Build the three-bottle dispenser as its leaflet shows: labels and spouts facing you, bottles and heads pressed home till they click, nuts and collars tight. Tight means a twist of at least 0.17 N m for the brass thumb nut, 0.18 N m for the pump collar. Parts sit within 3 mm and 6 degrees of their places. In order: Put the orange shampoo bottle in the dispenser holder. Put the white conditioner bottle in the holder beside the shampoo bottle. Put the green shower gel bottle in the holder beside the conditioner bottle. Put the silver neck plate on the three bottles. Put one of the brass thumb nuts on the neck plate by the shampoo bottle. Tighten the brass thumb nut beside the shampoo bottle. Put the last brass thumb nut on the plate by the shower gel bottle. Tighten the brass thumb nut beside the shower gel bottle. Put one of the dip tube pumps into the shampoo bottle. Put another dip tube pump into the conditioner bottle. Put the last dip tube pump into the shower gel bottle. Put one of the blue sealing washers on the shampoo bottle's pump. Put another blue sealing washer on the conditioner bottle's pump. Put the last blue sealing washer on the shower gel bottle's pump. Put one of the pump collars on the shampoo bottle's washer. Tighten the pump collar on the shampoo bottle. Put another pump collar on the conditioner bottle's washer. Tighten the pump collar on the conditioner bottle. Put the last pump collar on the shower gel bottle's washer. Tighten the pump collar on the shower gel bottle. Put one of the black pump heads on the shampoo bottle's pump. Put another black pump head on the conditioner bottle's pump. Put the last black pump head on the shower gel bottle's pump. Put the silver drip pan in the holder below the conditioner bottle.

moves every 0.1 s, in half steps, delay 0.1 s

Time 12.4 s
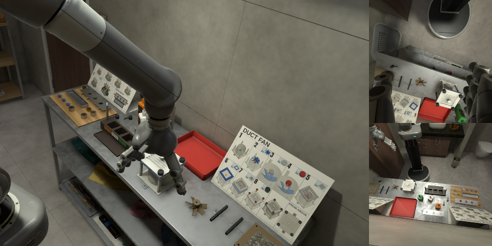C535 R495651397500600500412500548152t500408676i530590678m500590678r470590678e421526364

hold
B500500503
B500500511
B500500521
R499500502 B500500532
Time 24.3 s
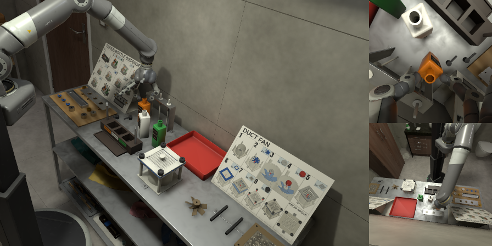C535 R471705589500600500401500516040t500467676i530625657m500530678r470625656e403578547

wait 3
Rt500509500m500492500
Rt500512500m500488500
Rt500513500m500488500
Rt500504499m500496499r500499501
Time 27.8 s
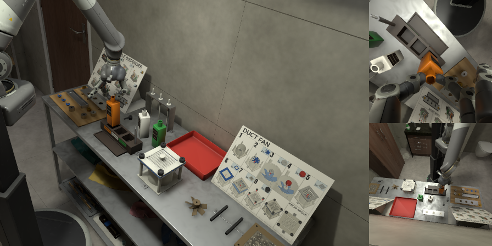C535 R435691560497600501400497507017t500479675i530605672m500519677r470599675e385544526

R500514500500500503500
R500530500e528514500
R501538498e530518501
R501538498e522518510
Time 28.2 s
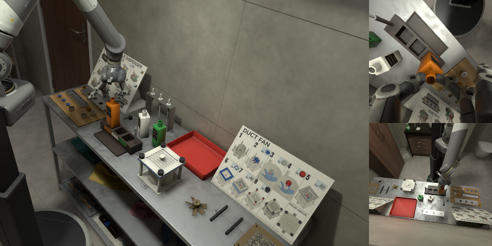C535 R435695560495600501400495507017t500479675i530605672m500519677r470599675e390547526

R499534502e517518514
R499530502e515516510
R500522500
R501514498
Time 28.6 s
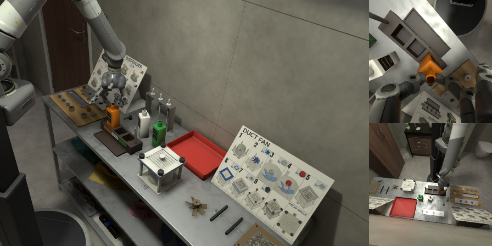C535 R435702560495600501400495507017t500479675i530605672m500519677r470599675e393551529

R498512499
R498512499e511506499
R500514500e514506496
R500518500e515510497
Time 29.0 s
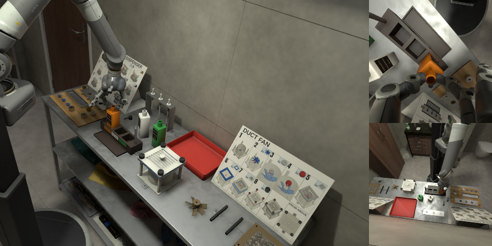C535 R435704560496600501400496507017t500479675i530605672m500519677r470599675e395552529

Re510508500
hold
R500510500
R500506500
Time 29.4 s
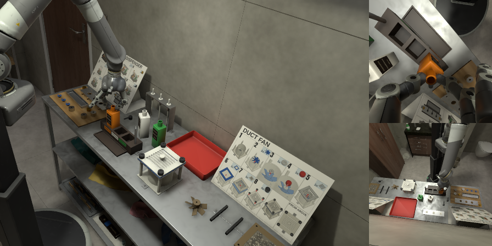C535 R435705560496600501400496507016t500480675i530605672m500520677r470599675e396552528

R500502500
R500500500
R500500500
R500500500
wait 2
Rt500510496i500501499m500484494
Rt500501500i500501500m500499500
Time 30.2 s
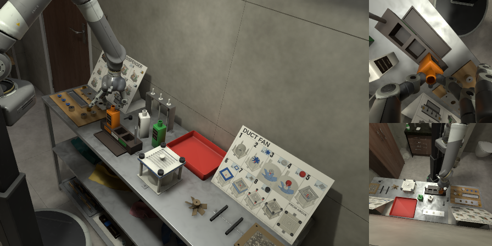C535 R435704560496600501400495507017t500479675i530604673m500520677r470599675e395552528

Rt500498500m500501500
Rt500497500i500502499m500502500
Rt500496500m500503500
Rt500491500i500506496m500508500r500507496
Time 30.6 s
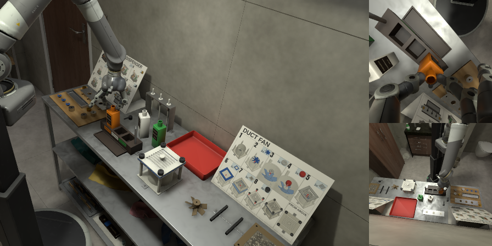C535 R435704560496600501400495507023t500476675i530606672m500523678r470599675e395552528

Rt500491500i500511492m500508500r500514491
Ri500513490r500514491
Ri500513490r500514490
Ri500509492r500513490
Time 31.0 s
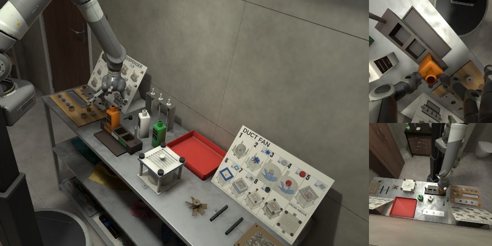C535 R435704560496600501400495507039t500468675i530618663m500530678r470614666e395552528

Ri500506495r500510492
Ri500503497r500507494
Ri500502498
hold
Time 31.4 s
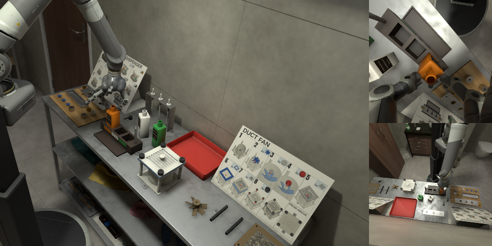C535 R435704560496600501400495507040t500468675i530624657m500530678r470624657e395552528

hold
R500480500
R503460500
R521448499498508499500
R544450499498516499500
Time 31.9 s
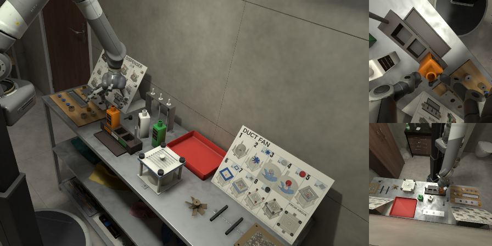C535 R436699560496600501400496508040t500467675i530624657m500530678r470625657e392548525

R571462501498524499500
R588480499498530499500
R597496498498532499500
R595508499498534496500
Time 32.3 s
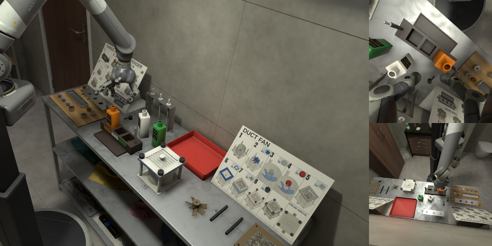C535 R452692560497600501404497527040t500467675i530624657m500530678r470625657e397552526

R588516499498532496500
R574520500500526497500
R557518499500520497500
R538512500500514497500
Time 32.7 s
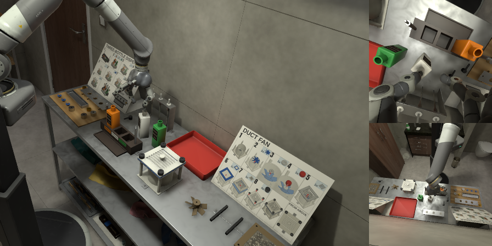C535 R471696560498600500413499549040t500467675i530624657m500530678r470625657e405561529

R520506501
hold
R498500499501500498500
hold
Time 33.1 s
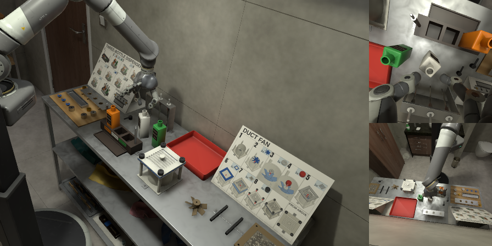C535 R474696560499600500414500552040t500467675i530624657m500530678r470625657e406562530

hold
R502512501e500508510
R502526501500498500500
R499536502500496500500
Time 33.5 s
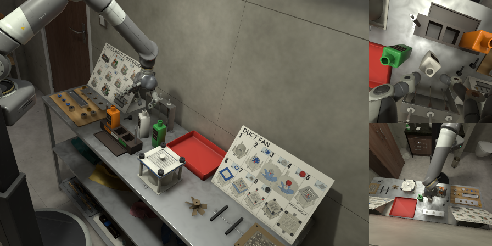C535 R474698560500600500414500551040t500467675i530624657m500530678r470625657e407564531

R500536500
R501528498
R498518499500498500500
R498508499
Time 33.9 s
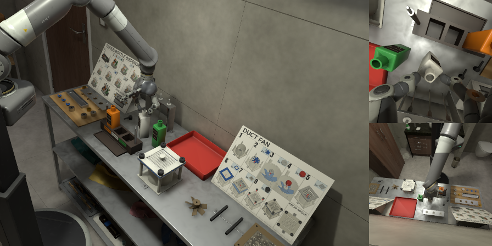C535 R474705560499600500413500550040t500467675i530624657m500530678r470625657e409568532

hold
R500500500
hold
Rt500503500m500497500
Rt500511500m500489500
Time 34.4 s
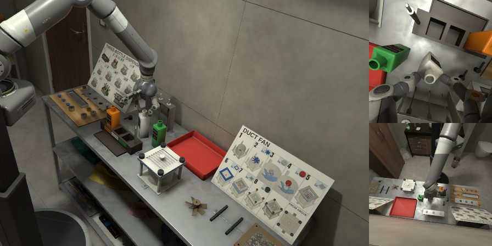C535 R474706560500600500413500549040t500467675i530624657m500530678r470625657e409568532

Rm500489500
Rt500511500m500490500
Rt500504499i500499501m500493498r500498501
Rt500510496i500494505m500483493r500493505
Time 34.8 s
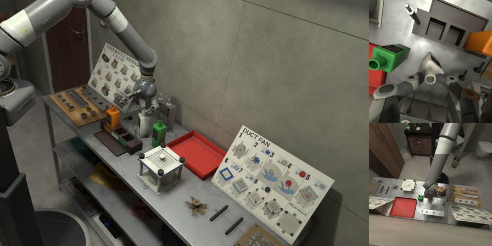C535 R474706560500600500413500549020t500477676i530624657m500521678r470625657e409568532

Rt500516493i500493506m500472487r500493506
Rt500519492i500492506m500471486r500492506
R500498500i500492506m500471486r500492506
R500490500i500492506m500471487r500492506
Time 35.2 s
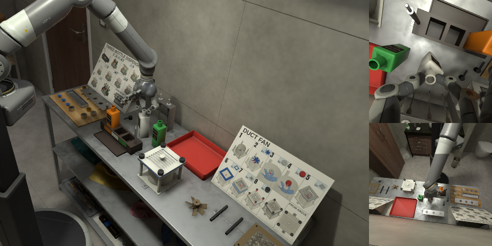C535 R474706560500600500413500549017t500478675i530617663m500519677r470616664e409568532

R500478500i500492505r500492505
R500466500i500492505r500492505
R500458500i500492505r500492505
R498460499i500492505r500492505
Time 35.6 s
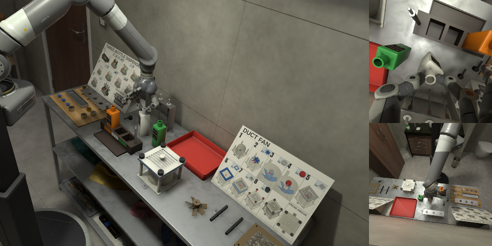C535 R474699560500600500413500549017t500478675i530606670m500518677r470605671e407564530

R500466500i500492505r500492504
R500480500i500492504r500492504
hold
hold
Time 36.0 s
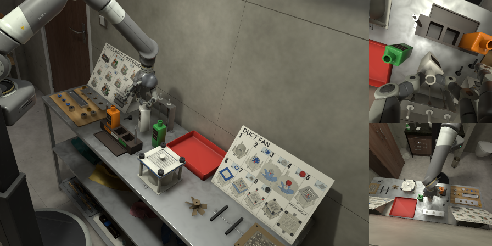C535 R474694560500600500413500549017t500478675i530598675m500518677r470597675e405561529

Ri500497501r500498501
R496498499
R482490493500492500500
R463480486500482500500
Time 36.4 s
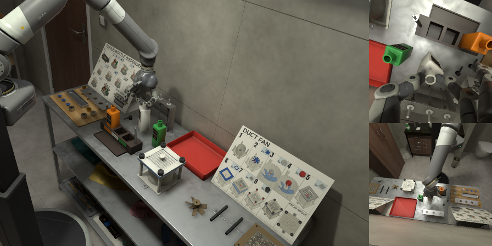C535 R473694560500600500413500549017t500478675i530594676m500518677r470595676e404560529

R439474474500470500500
R419474466500462503500
R412486466500460503500
R418502468500462503500
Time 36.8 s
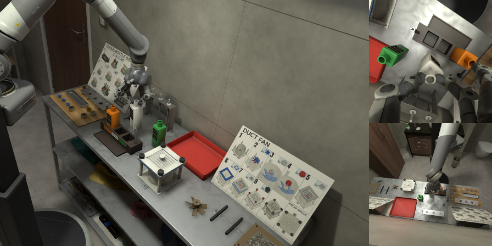C535 R459689554499600500403499526017t500478675i530594676m500518677r470595676e397548521

R436510474500472503500
R455512482500480503500
R476506491
R494502498499498502500
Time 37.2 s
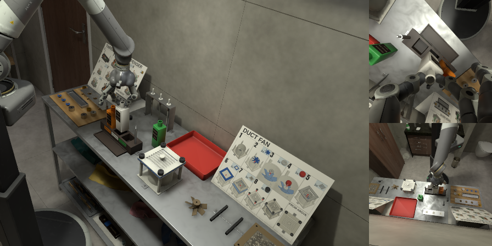C535 R446691549498600501400498506017t500478675i530594676m500518677r470595676e394545517

hold
hold
hold
hold
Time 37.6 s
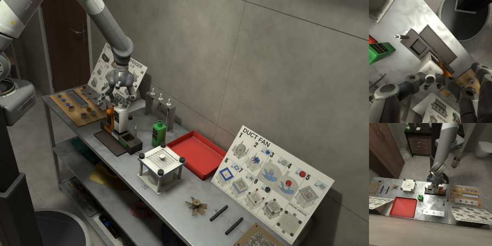C535 R446691549498600500400498506017t500478675i530594676m500518677r470595676e394545518

R500514500
R500530500e520516503
R500538500e528520500
R500538500e526520503
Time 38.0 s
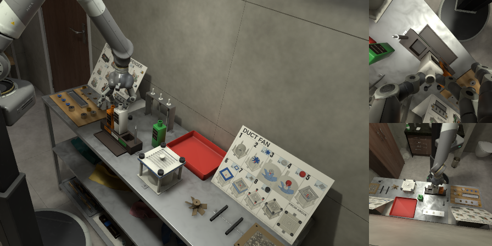C535 R446697549498600500400498506017t500478675i530594676m500518677r470595676e398548518

R498534499
R499528502
R500522500
R500516497
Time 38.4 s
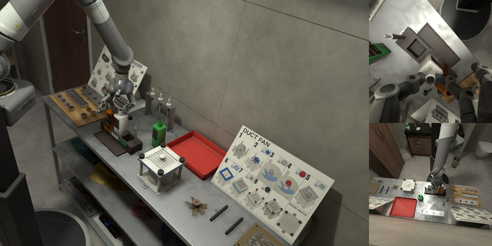C535 R446703549498600500400498506017t500478675i530594676m500518677r470595676e402552520

R498512499
R500512500
R500514500
R498518499
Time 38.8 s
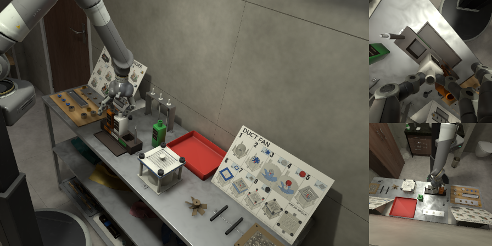C535 R446705549498600500400498506017t500479674i530594676m500519677r470595676e403553520

hold
hold
R500510500
R500506500
R500504500
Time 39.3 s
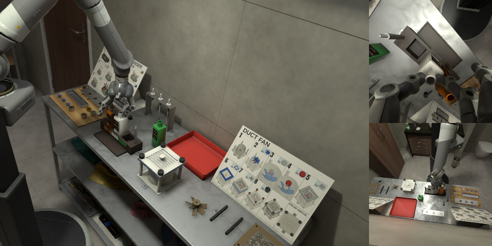C535 R446705549498600500400498506016t500479674i530594676m500519677r470595676e403553520

R500500500
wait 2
Rt500514495m500478491
Rt500505499m500492498
Rt500499500m500501500
Rt500498500m500502500
Rt500497500m500503500
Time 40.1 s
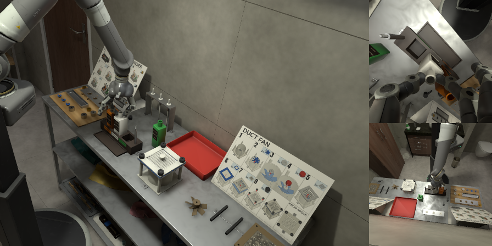C535 R446705549498600500400498506020t500477675i530594676m500521678r470595676e403553520

Rt500496500m500503500
Rt500491500i500514493m500509500r500515492
Ri500517491r500520489
Rt500494501i500517490r500520488
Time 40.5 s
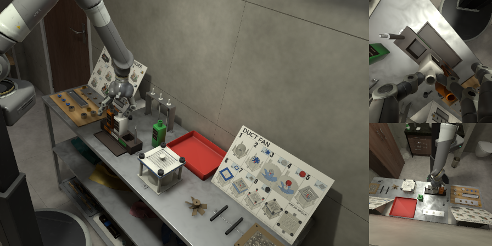C535 R446705549498600500400498506035t500470675i530604671m500528678r470606671e403553520

Ri500516489r500515489
Ri500514490r500511491
Ri500511492
Ri500506495r500505496
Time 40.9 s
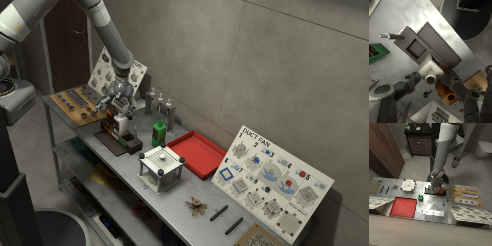C535 R446705549498600500400498506040t500467676i530623659m500530678r470622659e403553520

hold
hold
R498480499i500502498
R503462500
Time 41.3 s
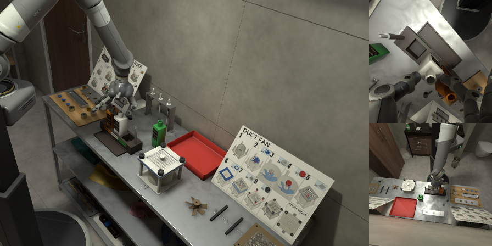C535 R446703549498600500400498506040t500467676i530623659m500531678r470625657e402552519

R521450496500502500500
R545450492500506500500
R570464487498512499500
R587478485498514499500
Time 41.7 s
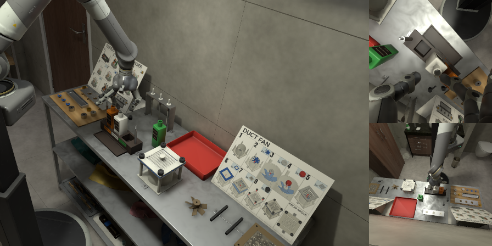C535 R455693547498600500401498511040t500467676i530623659m500531678r470625657e401549516

R594488485500514500500
R595496484500516500500
R595506484500516497500
R592512484500514497500e542546508
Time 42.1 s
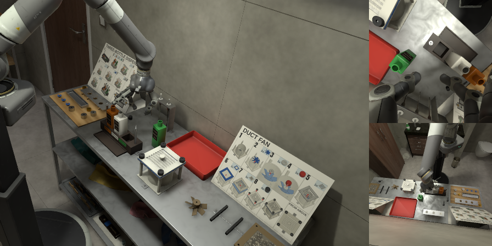C535 R479693543499600500403499524040t500467676i530623659m500531678r470625657e410556515

R584516485500514497500
R574516488500512497500
R557514489500508497500
R539510493501506498500
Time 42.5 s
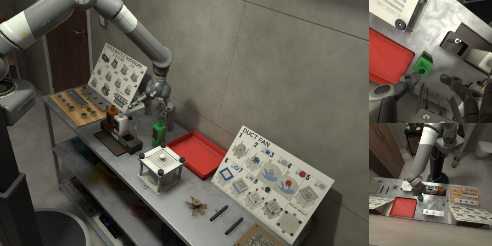C535 R493696541499600499405499531040t500467676i530623659m500531678r470625657e419566516

R520504498
hold
R497500500500500497500
hold
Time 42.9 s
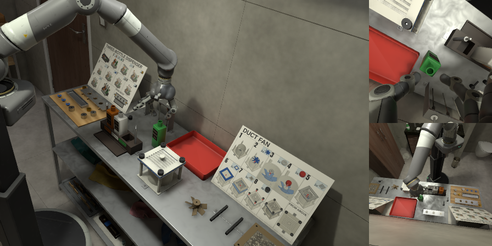C535 R495696540500600500406500533040t500467676i530623659m500531678r470625657e420568516

hold
R500514500
R500528500
R500534500
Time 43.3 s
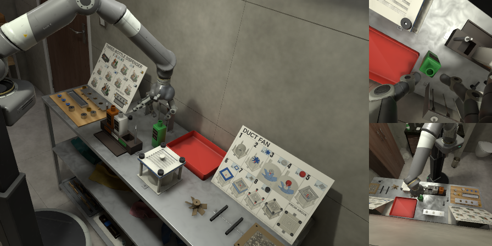C535 R495699540500600500406500533040t500467676i530623659m500531678r470625657e421570516

R500532500
R498528499
R498520499
R500510500
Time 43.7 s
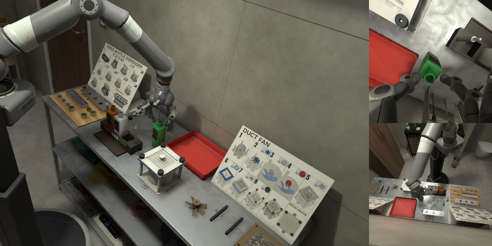C535 R495705540500600500405500533040t500467676i530623659m500531678r470625657e423573517

hold
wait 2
Rt500508500i500502498m500493500
Rt500512500m500489500
Rt500512500m500489500
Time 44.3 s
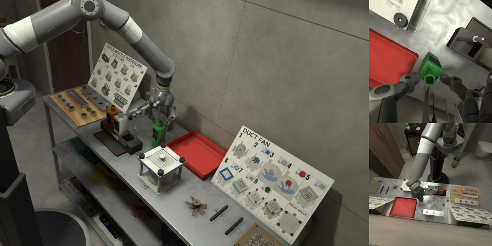C535 R495706540500600500406500533034t500470676i530623659m500528678r470625657e423573517

Rt500502499i500502498m500497499
Rt500508497i500499500m500488496r500497502
Rt500515494i500497503m500477490r500494505
Rt500521492i500494505m500470487r500492506
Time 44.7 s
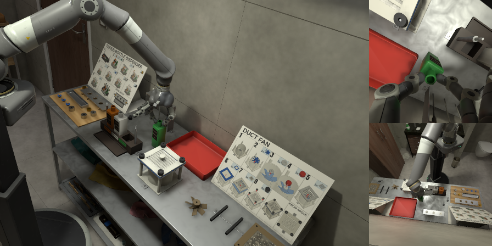C535 R495706540500600500405500533020t500477675i530620661m500520677r470623659e423573517

Ri500494505m500472487r500492506
R500494500i500493505m500472487r500492506
R500484500i500493505r500492505
R500470500m500471487r500492505
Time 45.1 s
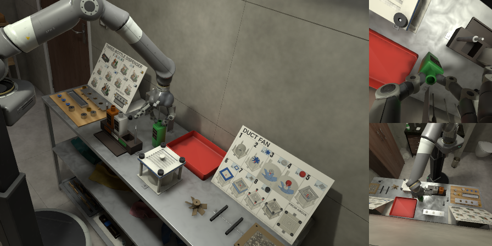C535 R495704540500600500405500533017t500479675i530609670m500519677r470612667e422572516

R500460500i500499500r500492505
R500458500r500492505
R498462499r500492505
R500474500r500491504
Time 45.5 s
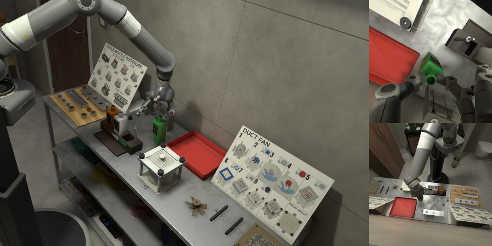C535 R495697540500600500406500533017t500479675i530603673m500519677r470604672e420567515

R500488500
Rr500494502
hold
hold
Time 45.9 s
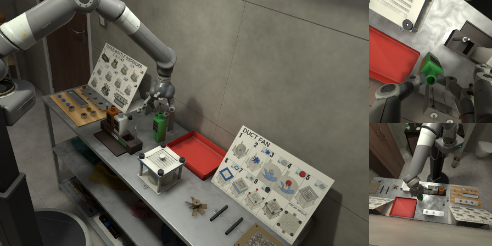C535 R495694540500600500406500533017t500479675i530602674m500519677r470595675e419567515

R481494511500498500500
R460488522500496500500
R435480533500492500500
R419476537500490503500
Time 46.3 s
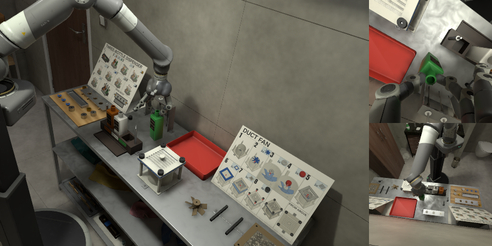C535 R487692545500600500404500529017t500479675i530602674m500519677r470594676e414562516

R406480522500490503500e447450509
R402490498499488502500
R411500470499488502500
R426506451500490503500
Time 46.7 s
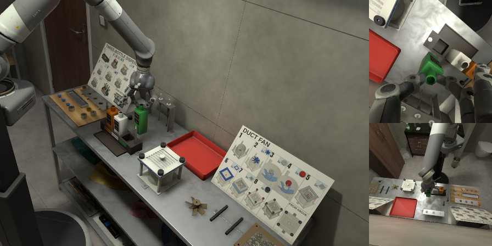C535 R466690545500600500402500521017t500479675i530602674m500519677r470594676e403551515

R448510453500494503500
R466508465500496503500
R483504483
hold
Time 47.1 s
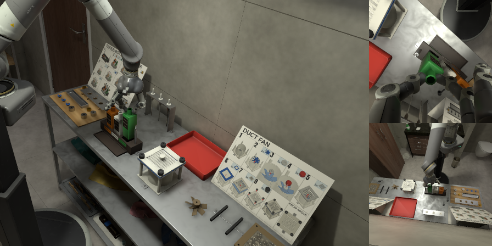C535 R458691537499600500402498518017t500479675i530602674m500519677r470594676e401546511

hold
R500500500
R500502500
R500514500
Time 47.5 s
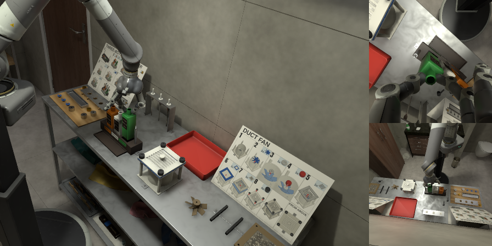C535 R458692537498600500402498518017t500479675i530602674m500519677r470594676e401547511

R500528500500498500500
R500536500
R500538500e527520498
R498534499e524520496
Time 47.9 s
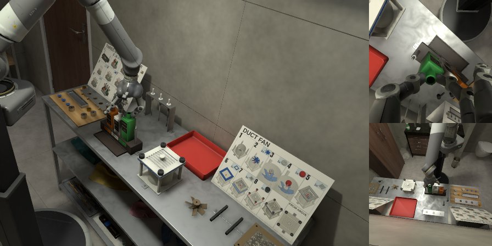C535 R458699537498600500401498517017t500479675i530602674m500519677r470594676e406551512

R498528499500500500500e517516501
R500520500
R499516502
R499514502
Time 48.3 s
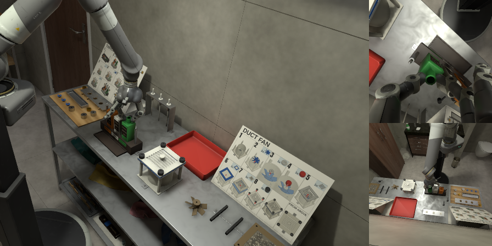C535 R458705537498600500401498517017t500479675i530602674m500519677r470594676e409554512

R500512500
R500514500
R498518499
hold
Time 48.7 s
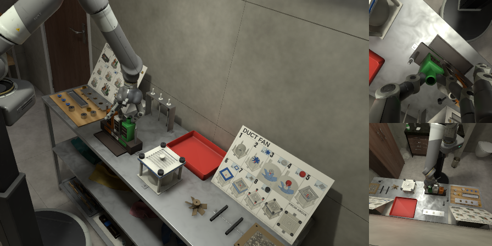C535 R458705537498600500401498517017t500479675i530602674m500520676r470594676e409554513

hold
R498510499
R498506499
R498504499
R500500500
